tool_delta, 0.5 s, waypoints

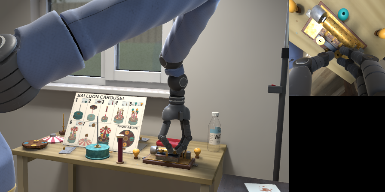R 127 376 1250, -1 100 1, 95 0 30, 8, tips 0 -18 176, 15 16 178, -15 11 177. Camera 446, 0 14 99, 100 -2 0

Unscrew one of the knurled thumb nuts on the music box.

R501500494500500524509t500496500i500504500m500504500
